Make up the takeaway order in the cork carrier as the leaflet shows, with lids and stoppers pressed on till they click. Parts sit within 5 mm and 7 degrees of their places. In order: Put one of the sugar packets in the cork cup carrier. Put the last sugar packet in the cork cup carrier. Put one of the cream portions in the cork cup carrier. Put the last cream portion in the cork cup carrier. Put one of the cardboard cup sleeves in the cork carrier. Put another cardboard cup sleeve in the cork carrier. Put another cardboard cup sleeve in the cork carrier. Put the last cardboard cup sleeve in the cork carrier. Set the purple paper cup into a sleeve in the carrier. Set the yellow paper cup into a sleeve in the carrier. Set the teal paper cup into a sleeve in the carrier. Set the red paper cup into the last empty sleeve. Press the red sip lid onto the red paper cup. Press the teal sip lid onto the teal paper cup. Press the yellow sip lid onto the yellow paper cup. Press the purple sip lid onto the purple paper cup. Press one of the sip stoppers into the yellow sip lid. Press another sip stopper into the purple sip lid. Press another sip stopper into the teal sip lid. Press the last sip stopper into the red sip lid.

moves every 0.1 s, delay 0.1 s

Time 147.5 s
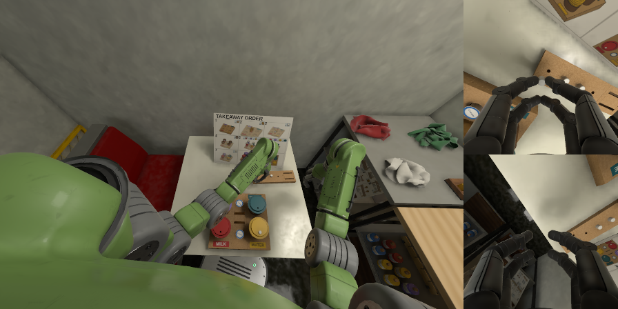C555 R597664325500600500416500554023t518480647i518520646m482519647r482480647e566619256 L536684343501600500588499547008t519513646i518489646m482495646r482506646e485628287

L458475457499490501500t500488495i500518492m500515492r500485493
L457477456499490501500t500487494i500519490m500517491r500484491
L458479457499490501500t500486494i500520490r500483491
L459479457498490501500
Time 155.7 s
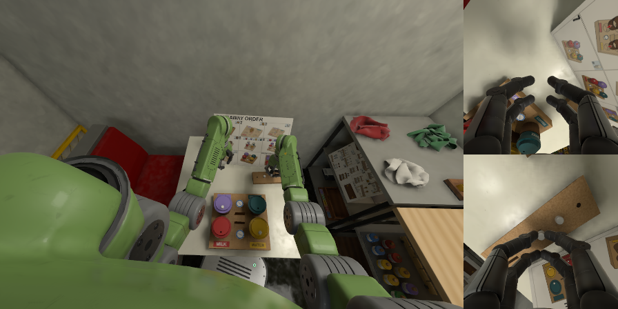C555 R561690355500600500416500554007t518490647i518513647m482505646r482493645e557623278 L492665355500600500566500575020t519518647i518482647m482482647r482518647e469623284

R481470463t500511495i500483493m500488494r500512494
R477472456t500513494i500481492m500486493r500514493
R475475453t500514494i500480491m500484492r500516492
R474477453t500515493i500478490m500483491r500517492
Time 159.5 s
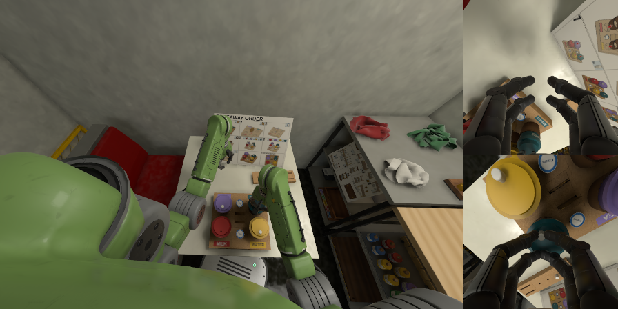C555 R536672305500600500416500554006t518490647i518513647m482505645r482494645e554629233 L492664355500600500566500575020t519518647i518482647m482482647r482518647e469622285

Rt500499500i500501500m500501500r500499500
Rt500499500m500501500r500499500
R501499499t500499500i500502500m500502500r500498500
R501495500t500498500i500502500m500502500r500498500
R504486502t500494500i500505500m500507500r500494500
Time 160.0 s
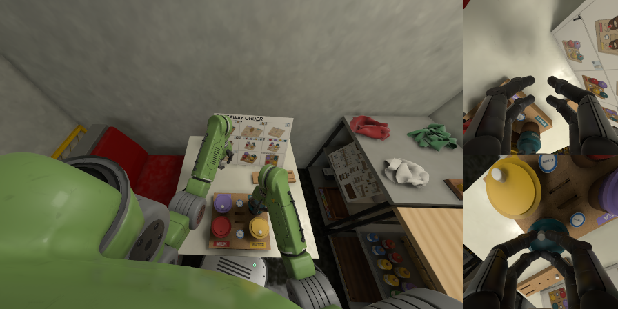C555 R536672305500600500416500554011t518488647i518515647m482507646r482492646e553629233 L492664355500600500566500575020t519518647i518482647m482482647r482518647e469622284

R510478507t500498500i500502500m500505500r500496500
R526479519500501500500t500494499i500506499m500510500r500491500
R541484531500502500500i500503499m500508500r500492500
R550490538t500496500i500502500
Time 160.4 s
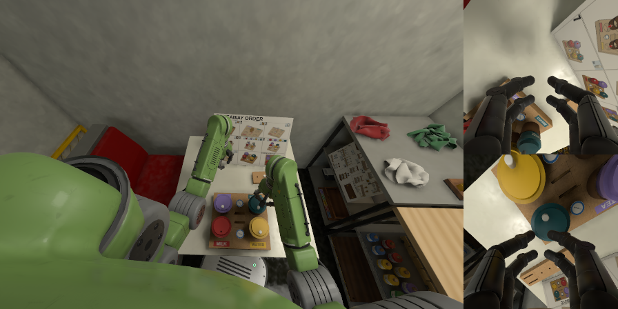C555 R543664311500600500416500555020t518483647i518519647m482514646r482485646e553625237 L492664355500600500566500575020t519518647i518482647m482482647r482518647e469622285

R552494540
R552495540501501499500
R552495539501502499500i500499500m500501501r500499501
R552495539
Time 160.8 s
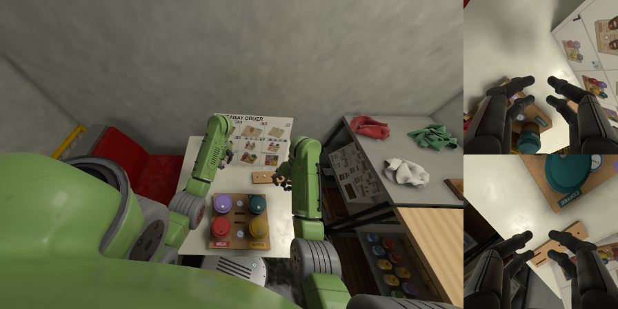C555 R565662328499600499417500556025t518480647i518521647m482519646r482480646e557621252 L492664355500600500566500575020t519518647i518482647m482482647r482518647e469622284

R552495539501501499500
R552495538501502499500
R549495537
R538495529502501499500e520483529
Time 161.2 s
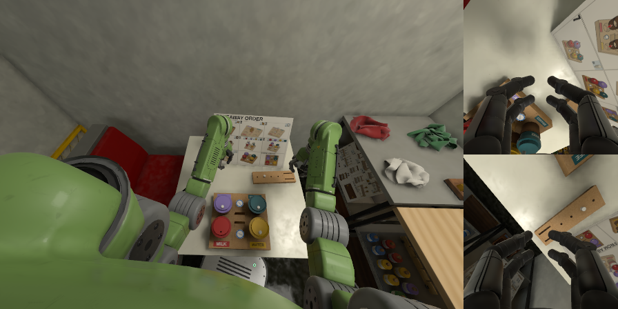C555 R586660344499600498419500558024t518480647i518520647m482520647r482480647e565615270 L492664355500600500566500575020t519518647i518482647m482482647r482518647e469622284

R526496520
R513498509
hold
hold
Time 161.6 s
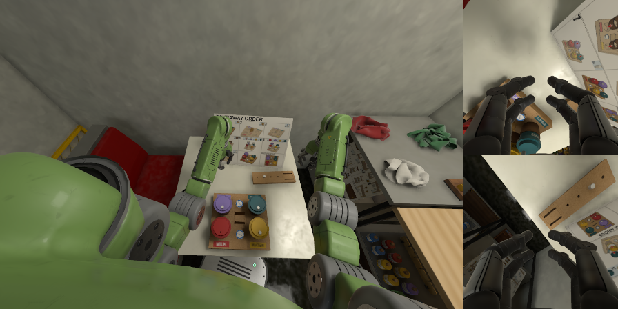C555 R596660351500600499419500559024t518480647i518520647m482520647r482480647e572610279 L492665354500600500566500575020t519518647i518482647m482482647r482518647e469623283

hold
R499499500
hold
B498499504
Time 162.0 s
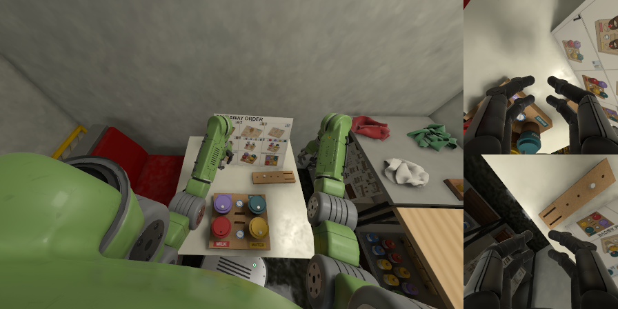C555 R596660352500600500419500559024t518480647i518520647m482520647r482480647e572610279 L492665355500600500566500575020t519518647i518482647m482482647r482518647e469623284

B492497516
B484494533
B477491549
B471489561
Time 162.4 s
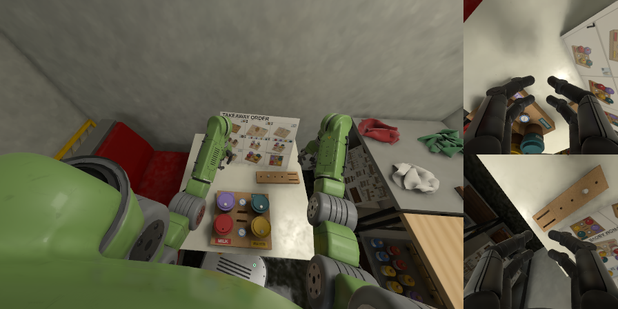C555 R595660351500600500419500559024t518480647i518520647m482520647r482480647e572610277 L491665354500600500566500575020t519518647i518482647m482482647r482518647e469622284

B468488567
B467487569
B469487565
B473489556
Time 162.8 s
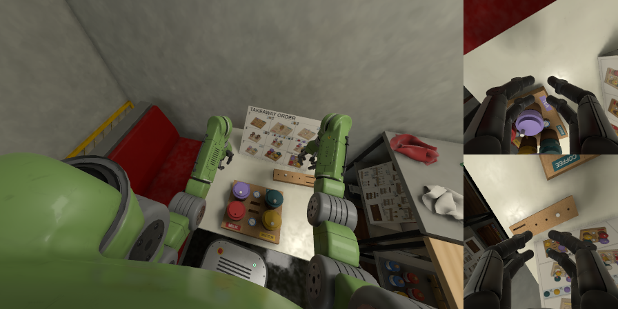C555 R596659352500600500419500559024t518480647i518520647m482520647r482480647e574610280 L492665355500600500566500575020t519518647i518482647m482482647r482518647e471623287

B480492542
B488496526
hold
hold
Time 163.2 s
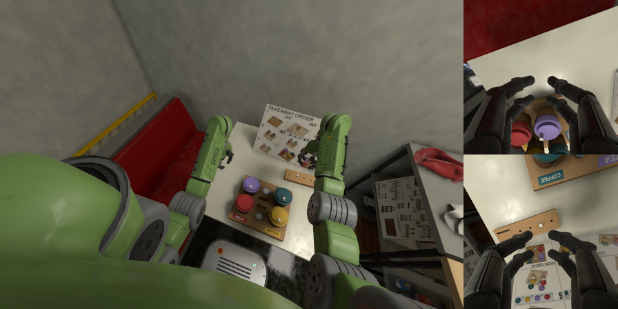C555 R596659353500600500419500559024t518480647i518520647m482520647r482480647e572610281 L492665356500600500566500575020t519518647i518482647m482482647r482518647e469623286

hold
hold
hold
hold
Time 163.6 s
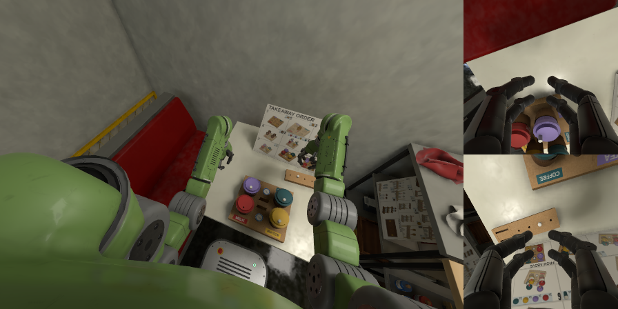C555 R596660351500600500419500559024t518480647i518520647m482520647r482480647e571610279 L492665354500600500566500575020t519518647i518482647m482482647r482518647e469623283

hold
hold
hold
R501508501 L489500502
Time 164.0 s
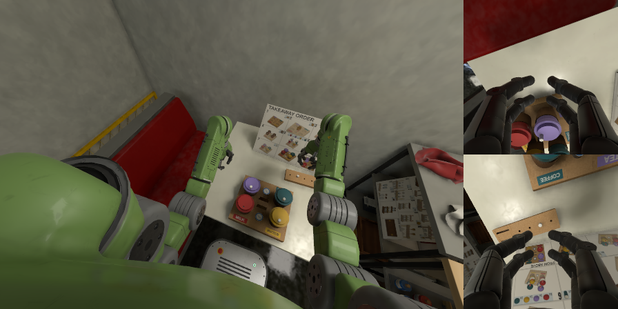C555 R596660352500600500419500559024t518480647i518520647m482520647r482480647e572610280 L492665355500600500566500575020t519518647i518482647m482482647r482518647e469623284

R502518502 L477499504
R503530503 L465499507
R504537504 L458499509
R505541505 L463499508
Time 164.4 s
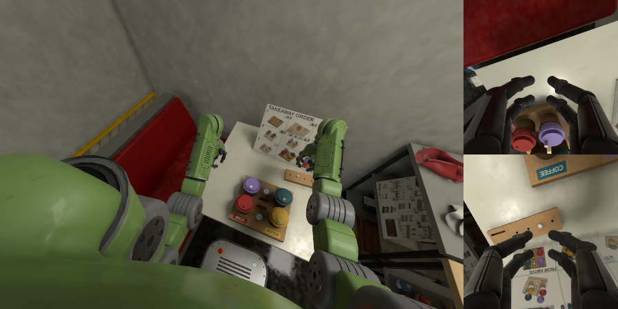C555 R597669353500600499419500559024t518480647i518520647m482520647r482480647e572613280 L481665357501600500566500575020t519518647i518482647m482482647r482518647e466622284

R505540505 L474499506
R504531504 L487499503
R503520503 L495499500
R502510501
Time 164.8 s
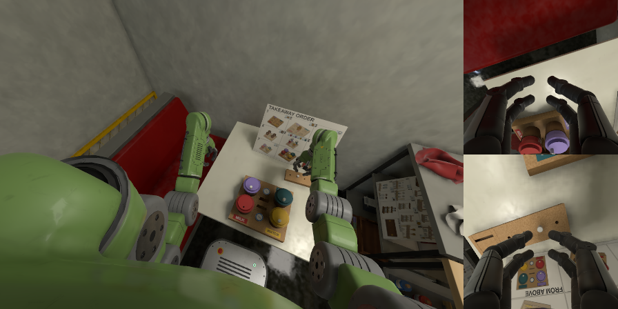C555 R599684355500600499419500559024t518480647i518520647m482520647r482480647e574616282 L472665359501600500566500575020t519518647i518482647m482482647r482518647e464621285

hold
hold
hold
hold
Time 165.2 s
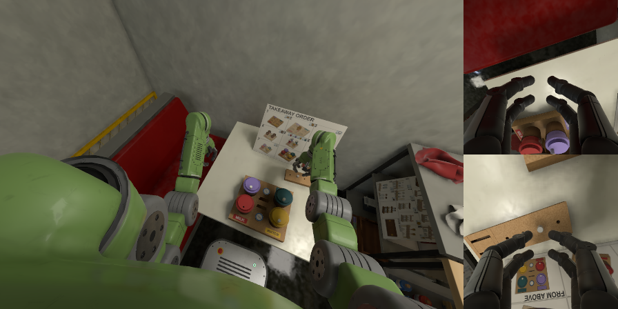C555 R599686356500600500419500559024t518480647i518520647m482520647r482480647e574617283 L472665359500600500566500575020t519518647i518482647m482482647r482518647e464621285

hold
R499499498
hold
hold
hold
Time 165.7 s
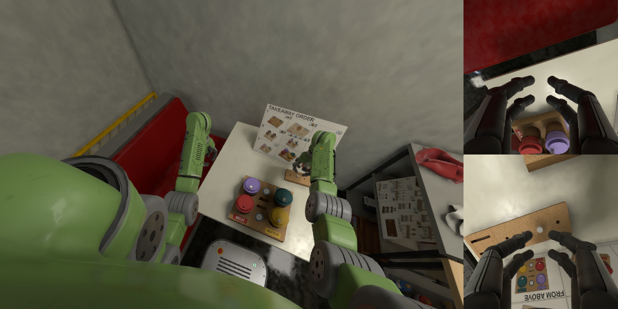C555 R599686356500600500419500559024t518480647i518520647m482520647r482480647e574617282 L472665359500600500566500575020t519518647i518482647m482482647r482518647e464621285

R501505499
R501511499
R501515499
R500515499t500504500i500496500m500496500r500504500
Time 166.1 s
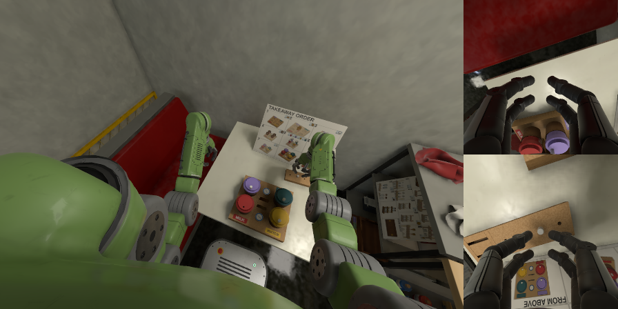C555 R599689356500600500419500559024t518480647i518520647m482520647r482480647e574617283 L472665359500600500566500575020t519518647i518482647m482482647r482518647e464621285

R500513499t500506500i500494500m500494500r500506500
R500509499
R500504499t500506500i500494500m500494500r500506500
Rt500506500i500494500m500494500r500506500
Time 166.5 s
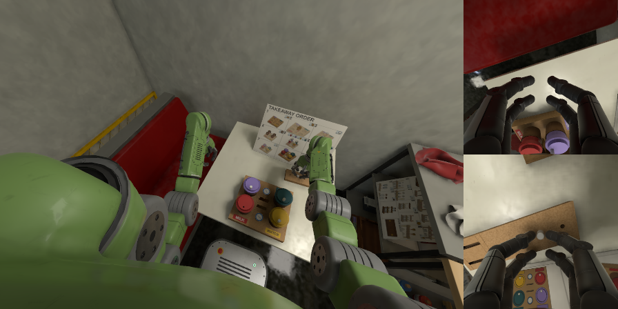C555 R599694356500600500419500559013t518486647i518515647m482515647r482485647e574618284 L472665359500600500566500575020t519518647i518482647m482482647r482518647e464621285

Rt500506500i500494500m500494500r500506500
Rt500500499i500499499m500494499r500506499
Rm500494500r500506500
Rt500505498i500493497m500496498r500503498
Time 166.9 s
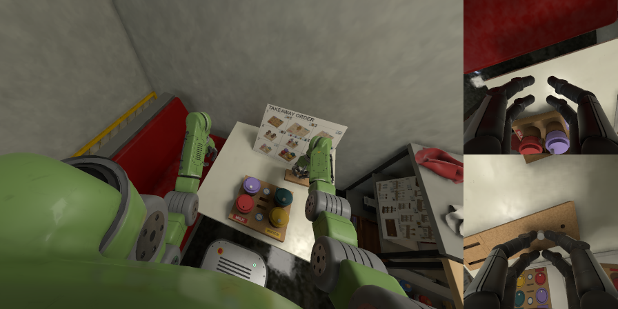C555 R599694356500600500419500559010t518487647i518513648m482508647r482491647e574618284 L472665359500600500566500575020t519518647i518482647m482482647r482518647e464621285

Rt500511496i500486495m500490495r500509495
Rt500516494i500479492m500484491r500516491
Rt500517493i500477490m500482491r500518491
Rt500516493i500477489m500483491
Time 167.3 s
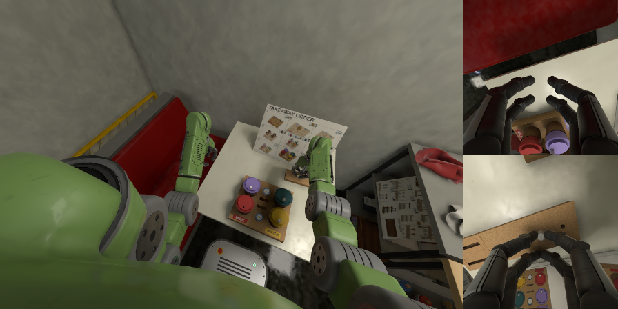C555 R599694356500600500419500559007t518490647i518512647m482505645r482494645e574618284 L472665359500600500566500575020t519518647i518482647m482482647r482518647e464621285

R500497499
R499487498
R496474497
R484464490
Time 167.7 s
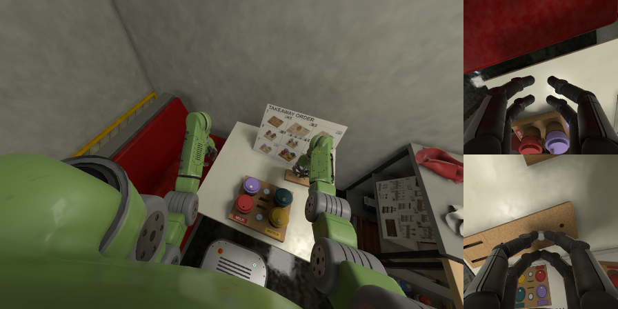C555 R599691355500600500419500559006t518490647i518512647m482505645r482494645e574618283 L472665359500600500566500575020t519518647i518482647m482482647r482518647e464621285

R470461481
R456468472
R449477468
R446484467
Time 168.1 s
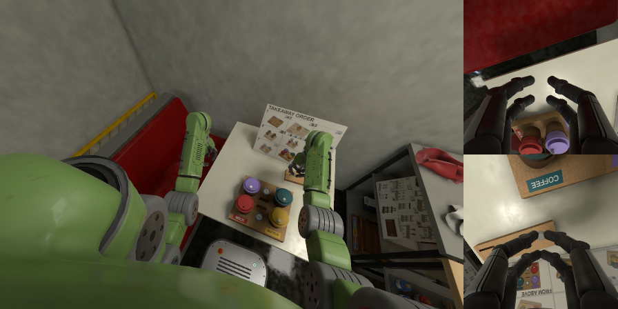C555 R586677347501600501419500559006t518490647i518512647m482505645r482494645e567621274 L472665359500600500566500575020t519518647i518482647m482482647r482518647e464621285

R445487467
R445488466
R445488466e482500471 Le500501501
R445488466
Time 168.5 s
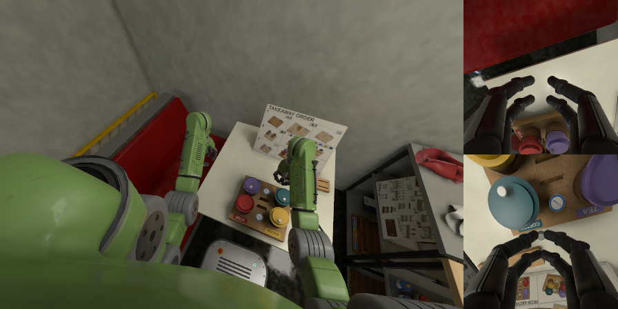C555 R563671333501600501419500559006t518490647i518512647m482505645r482494645e558626259 L472665360500600500566500575020t519518647i518482647m482482647r482518647e464621285

R444488466
R444488466
R445487466
R446488466
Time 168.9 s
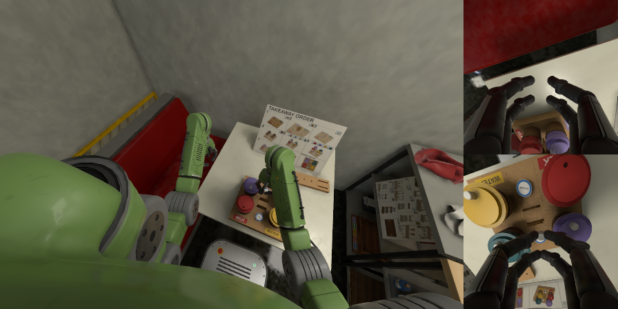C555 R540666320501600501419500559006t518490647i518512647m482505645r482494645e552627247 L472666360500600500566500575020t519518647i518482647m482482647r482518647e464622286

R450489468
R460491475
R472494482
R485497490
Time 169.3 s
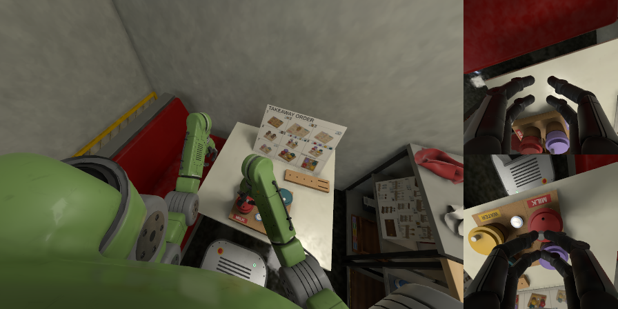C555 R522662308501600501419500559006t518490647i518512647m482505645r482494645e550626241 L472666360500600500566500575020t519518647i518482647m482482647r482518647e464622286

hold
hold
hold
R501509498
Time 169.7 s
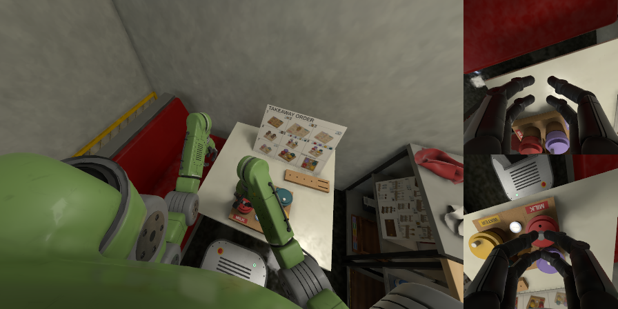C555 R519662307500600500419500559006t518490647i518512647m482505645r482494645e549625240 L472666360500600500566500575020t519518647i518482647m482482647r482518647e464622286

R501518497
R501520498
R501516498
R500510499
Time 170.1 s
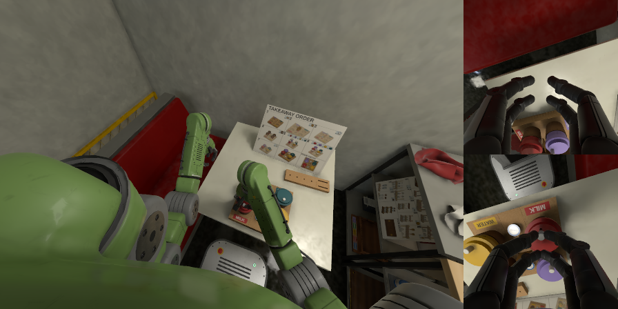C555 R520669306500600500419500559006t518490647i518512647m482505645r482494645e549629240 L472666360500600500566500575020t519518647i518482647m482482647r482518647e464623286

R500506499
R500504499
R501503499
hold
